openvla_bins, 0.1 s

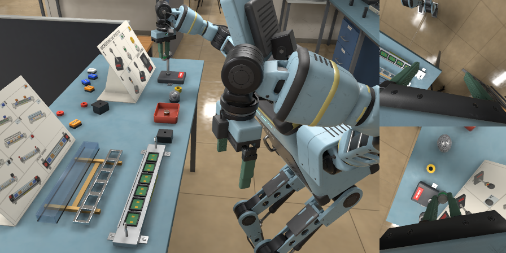R -123 -342 1558, -2 84 54, -78 32 -53, 24. L 88 75 673, -2 84 55, 28 53 -80, 110. Base. Camera 1604, 1 -84 -55

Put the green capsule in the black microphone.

129 115 140 128 128 128 32 128 128 128 128 128 128 255 128 128 128
